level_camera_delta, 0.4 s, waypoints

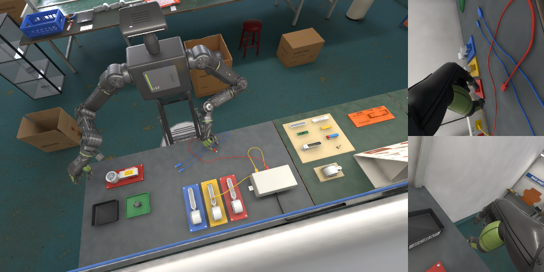R -663 876 263, -14 92 -37, -67 -37 -65, 16, tips 15 25 124, 15 69 125, 6 43 74, -10 40 66, -22 40 59. L -13 971 476, 58 65 -49, 65 0 76, 13, tips 15 -27 124, 15 -66 125, 6 -44 74, -10 -40 66, -21 -39 60. Base. Camera 1043, -6 87 49, 100 7 0

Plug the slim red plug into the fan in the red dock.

R500500500500500500499t500500500i500500500m500500500r500500500l500500500 L495522510500500500501t500500500i500500500m500500499l500500500 B500500500
